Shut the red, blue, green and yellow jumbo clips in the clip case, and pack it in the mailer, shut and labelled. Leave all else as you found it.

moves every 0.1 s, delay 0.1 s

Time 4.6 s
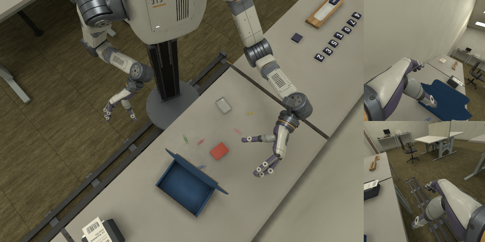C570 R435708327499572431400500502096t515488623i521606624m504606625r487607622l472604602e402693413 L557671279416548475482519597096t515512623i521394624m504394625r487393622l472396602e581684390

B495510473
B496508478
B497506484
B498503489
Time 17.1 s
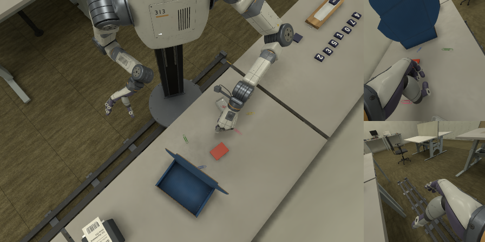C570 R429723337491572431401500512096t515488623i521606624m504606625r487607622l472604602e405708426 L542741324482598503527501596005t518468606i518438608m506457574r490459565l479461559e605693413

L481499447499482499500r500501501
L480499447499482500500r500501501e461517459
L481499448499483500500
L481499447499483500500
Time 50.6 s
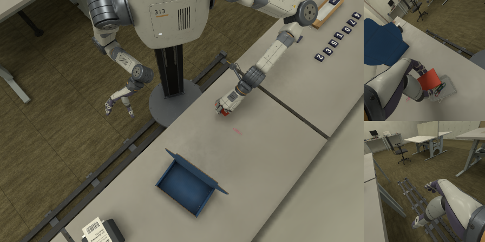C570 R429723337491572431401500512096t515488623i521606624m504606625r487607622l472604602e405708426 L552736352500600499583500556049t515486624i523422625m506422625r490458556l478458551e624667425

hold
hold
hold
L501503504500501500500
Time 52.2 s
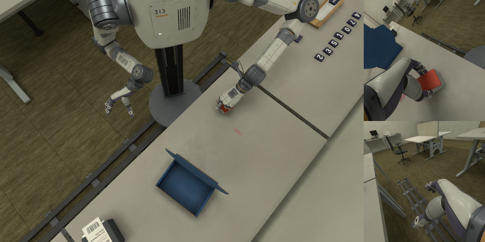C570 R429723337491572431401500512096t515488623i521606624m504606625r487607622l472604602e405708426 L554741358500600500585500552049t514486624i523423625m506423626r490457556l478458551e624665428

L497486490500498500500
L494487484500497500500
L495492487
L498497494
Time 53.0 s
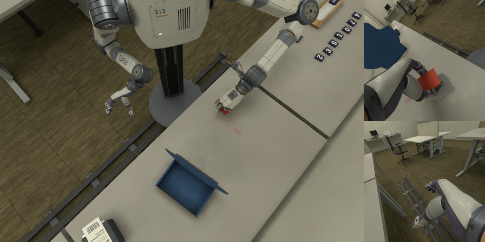C570 R429723337491572431401500512096t515488623i521606624m504606625r487607622l472604602e405708426 L552736353500600500584500555049t515486624i523422626m506422626r490457556l478458551e624666425

L503505508500499500500
L503509511
L503510512500499500500
L502510509500499500500
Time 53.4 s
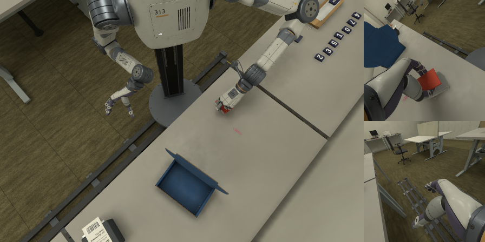C570 R429723337491572431401500512096t515488623i521606624m504606625r487607622l472604602e405708426 L553738356500600500583500555049t515486624i523422626m506422626r490457556l478458551e624665427

L501509504
L500507501
L500504499
L500502500
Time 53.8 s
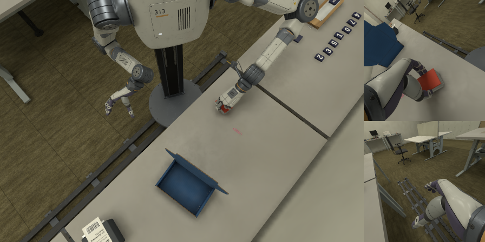C570 R429723337491572431401500512096t515488623i521606624m504606625r487607622l472604602e405708426 L553741358500600500583500556049t515486624i523422626m506422626r490457556l478458551e624666429

hold
hold
L501503500t501491499i500505499m500505499
L501504500t500501500i500501500m500501500
Lt500502500i500498500m500498500
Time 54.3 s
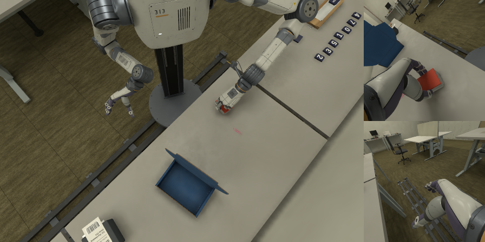C570 R429723337491572431401500512096t515488623i521606624m504606625r487607622l472604602e405708426 L553742358500600500583500556049t515486624i523422625m506422626r490457556l478458551e624666429

L501501501t500504500i500496500m500496500
L502494501i500496500m500496500
L502487501t500501500m500496500r500500501
L502485500m500498500r500501502l500501501
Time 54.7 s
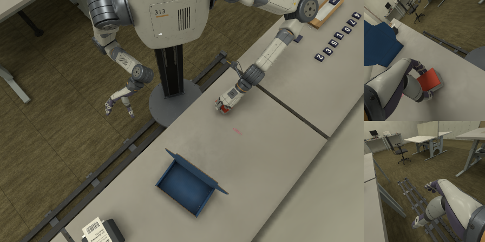C570 R429723337491572431401500512096t515488623i521606624m504606625r487607622l472604602e405708426 L554741358500600500583500556057t515490624i523418625m506419626r490457556l478458551e624666429

L500487500t500499500r500502506l501502505
L500492500r500501504l500502504
Lr500501506l500500504
Ll500501504
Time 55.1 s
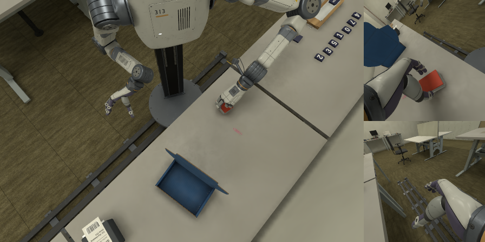C570 R429723337491572431401500512096t515488623i521606624m504606625r487607622l472604602e405708426 L554736358500600500583500556058t515490624i523418625m506417626r490459561l478460555e625663430

Lr500501504l501501504
hold
L500501500t500488500i500511500m500511499r500500502
L500503500t501491500i500504500m500505499r500499500
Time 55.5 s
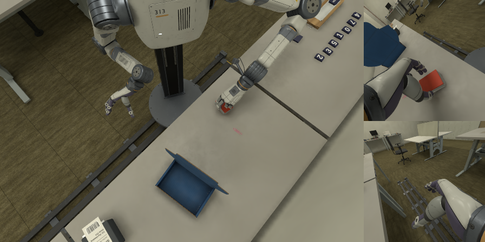C570 R429723337491572431401500512096t515488623i521606624m504606625r487607622l472604602e405708426 L554736358500600500583500556057t515489624i523418626m506417626r490460565l479461559e625663430

L500503500t500497500i500503500m500504500r500500501
L500503500t500497500i500504500m500505500
L500502500t500497500m500505500
L500502500t500496500
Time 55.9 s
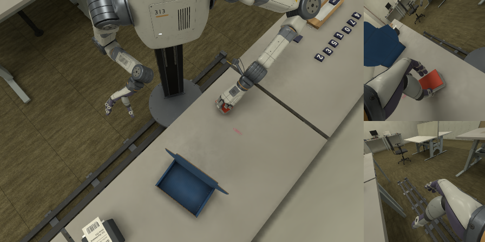C570 R429723337491572431401500512096t515488623i521606624m504606625r487607622l472604602e405708426 L554737358500600500583500556043t515482624i523424626m506424625r491460566l479461559e625663430

L500503500t501487498i500507499m500506499r499499498l500500499
L500505500t500499500i500501500m500501500r499500500l500500501
L500508500i500499500m500499500
L500510500l500500501
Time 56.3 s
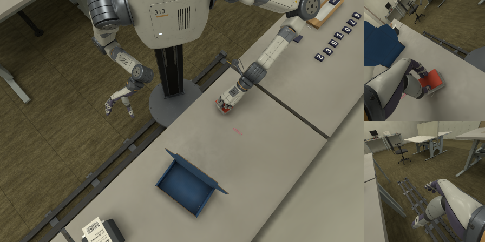C570 R429723337491572431401500512096t515488623i521606624m504606625r487607622l472604602e405708426 L554739358500600500583500556029t515474624i523431625m506430625r490460566l479461560e624664429

L500514500t499504500i500497500
L501518501t499504501
L502520501t499504501i501495501
Lm500499501
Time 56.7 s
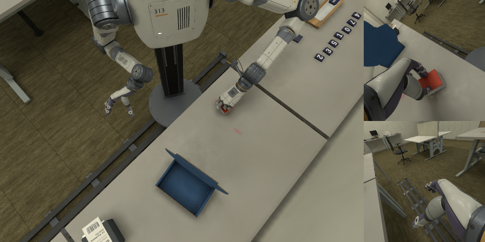C570 R428723337492572431401500512096t515488623i521606624m504606625r487607622l472604602e405708426 L554739358500600499583500556032t515477623i523432624m506429624r490460566l479461560e624665429

L503518501t499504502i501493502
L503514502i501492502m500498501
L503510502i501491502
L503506501m500498501
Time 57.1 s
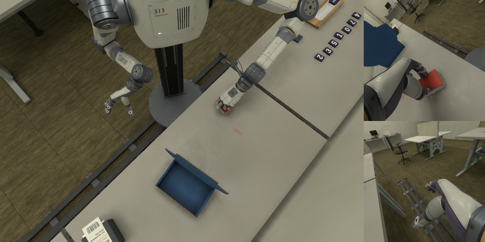C570 R428723337491572431401500512096t515488623i521606624m504606625r487607622l472604602e405708426 L554739358501600500583499556031t516476624i523432625m506429625r490460566l479461560e624665429

L502502501t499506501i501491501
L501496501t498507501i501493501
L501493501i500498500m500501500
Lt500499500i500504500
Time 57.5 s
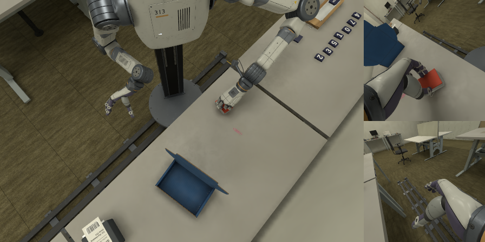C570 R429723337491572431401500512096t515488623i521606624m504606625r487607622l472604602e405708426 L554739358501600500583499556040t515480625i524423626m506427626r490460566l479461560e624664429

Lt501497499i499505499
Li499504499
hold
Li500501500
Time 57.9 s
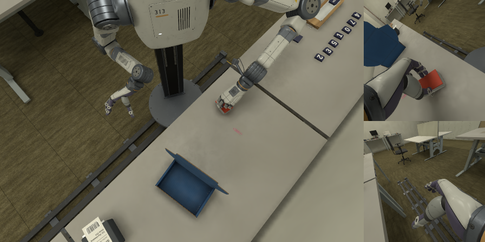C570 R429723337491572431401500512096t515488623i521606624m504606625r487607622l472604602e405708426 L554737358500600500583500556036t515479624i524427625m506428626r490460566l479461560e625663430

L500500500
Lt500512500i500488500m500487499
Lt500518500i500482500m500482500
hold
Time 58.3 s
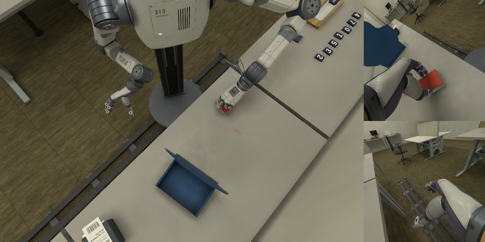C570 R429723337491572431401500512096t515488623i521606624m504606625r487607622l472604602e405708426 L554737358500600500583500556057t515488624i523417626m506417625r490460566l479461560e625663430

Lm500493500
hold
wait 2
L500501499
hold
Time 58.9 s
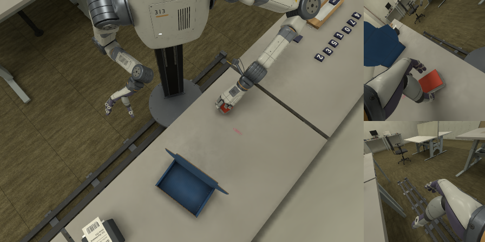C570 R429723337491572431401500512096t515488623i521606624m504606625r487607622l472604602e405708426 L554737358500600500583500556071t515496624i523410625m507410625r490460566l479461560e625664430

L500501499e501498497
hold
hold
L500503500
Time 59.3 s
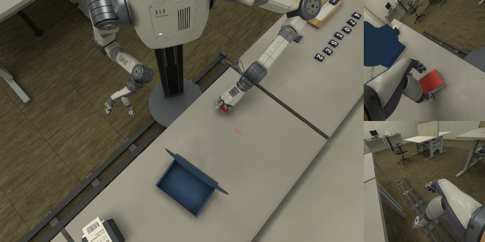C570 R429723337491572431401500512096t515488623i521606624m504606625r487607622l472604602e405708426 L554738358500600500583500556071t515496624i523410625m507410625r490460566l479461560e625663429

L500507500
L500511500
L500512500
L500510500
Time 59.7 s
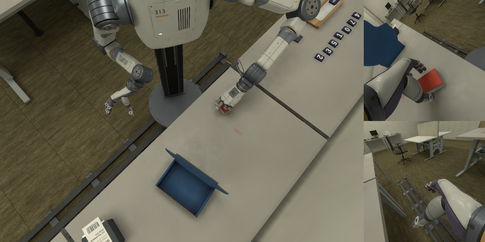C570 R429723337491572431401500512096t515488623i521606624m504606625r487607622l472604602e405708426 L554740358500600500583500556071t515496624i523410625m507410625r490460566l479461560e624664429

hold
hold
hold
R500499499
R500496494497499500500
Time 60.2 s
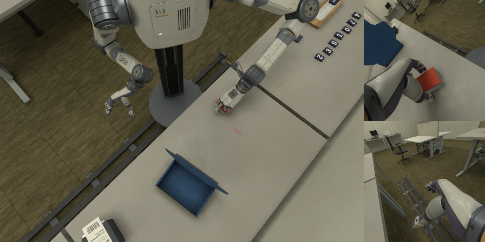C570 R429723337491572431401500512096t515488623i521606624m504606625r487607622l472604602e405708426 L554743358500600500583500556071t515496624i523410625m507410625r490460566l479461560e624665428

R501491485492498501500
R502483474486497501500
R503474465480495502500
R505463456474492502500e486503472 L500501500
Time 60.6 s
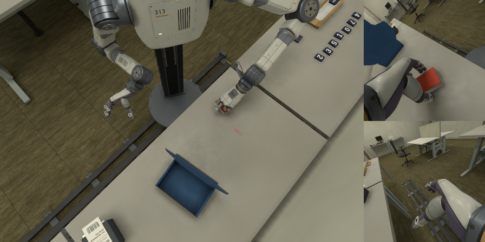C570 R429719331493565424401500510096t515488623i521606624m504606625r487607622l472604602e405709423 L554742358500600500583500556071t515496624i523410625m507410625r490460566l479461560e624665428

R509452451469490502500e483502465
R513441447464487503500e481501459
R519431449461484504500e481498455
R525420453458480505500
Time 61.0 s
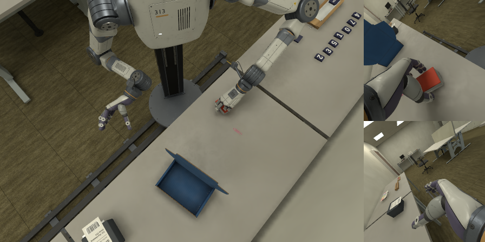C570 R434696308505522403400498494096t515488623i521606624m504606625r487607622l472604602e397710405 L554743358500600500583500556071t515496624i523410625m507410625r490460566l479461560e624665428

R532412461458476506500
R539409470458472509500
R545410481459469512500
R548417493462467516500
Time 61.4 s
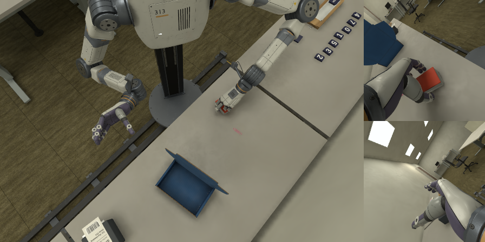C570 R447663295534474410406481470096t515488623i521606624m504606625r487607622l472604602e391706388 L554743358500600500583500556071t515496624i523410625m507410625r490460566l479461560e624665428

R552424502465466521500
R553439509470468527500e475460452
R554459513476471532500e479460459
R553482513483476536500e483462467
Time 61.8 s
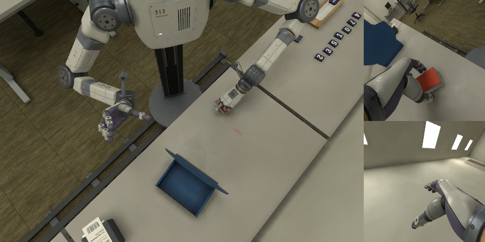C570 R472630297581457460442434452096t515488623i521606624m504606625r487607622l472604602e380689363 L554743358500600500583500556071t515496624i523410625m507410625r490460566l479461560e624665428

R550503511489481538500e487464472
R544521505493488540500e490468477
R535533496495494540500e492471480
R523539485497501539500e494474483
